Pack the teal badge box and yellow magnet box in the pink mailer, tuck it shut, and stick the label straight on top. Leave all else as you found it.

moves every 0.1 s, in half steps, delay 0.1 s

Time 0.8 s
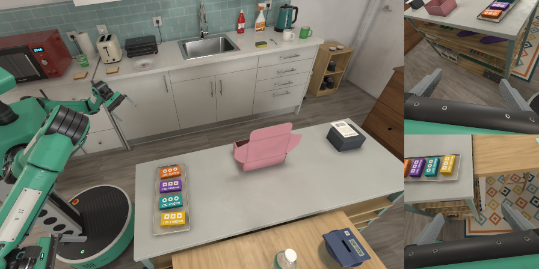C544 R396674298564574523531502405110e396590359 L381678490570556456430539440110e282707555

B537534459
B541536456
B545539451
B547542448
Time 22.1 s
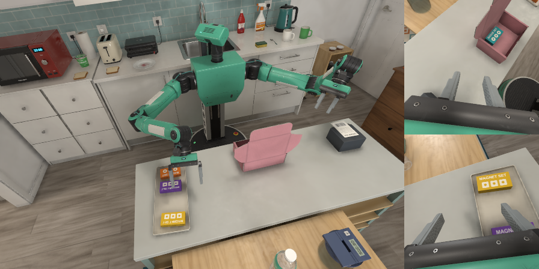C544 R468689366505574433400500493110e402675466 L628655439454579459433500574044e663677529

R435504412496504501500
R439504419496504499500
R460502450
hold
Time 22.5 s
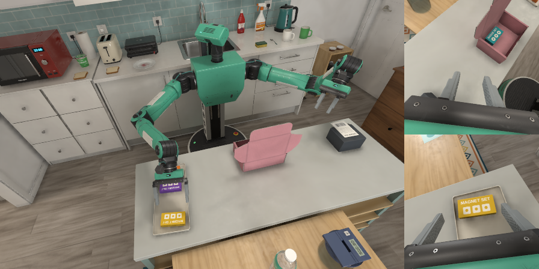C544 R454691348503573432400501495110e407674464 L628655439455579459433500574044e663677529

hold
hold
hold
hold
hold
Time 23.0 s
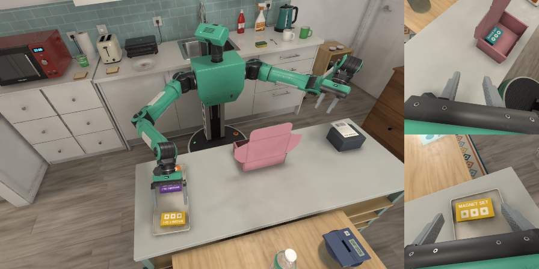C544 R453691347503573431400500496110e407674463 L628655439454579459433500574044e663677529

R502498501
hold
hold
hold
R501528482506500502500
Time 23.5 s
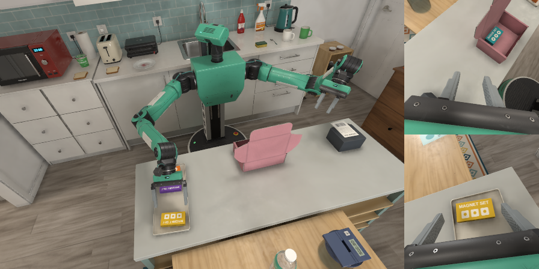C544 R454691347503573431400500496110e408674463 L628655439454579459433500574044e663677529

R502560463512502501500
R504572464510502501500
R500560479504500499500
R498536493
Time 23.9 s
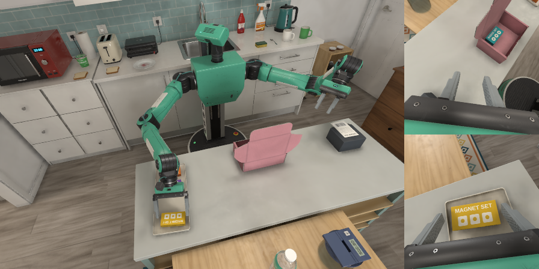C544 R454703341502577436400500496110e415676460 L629656439454579459433500574044e663677529

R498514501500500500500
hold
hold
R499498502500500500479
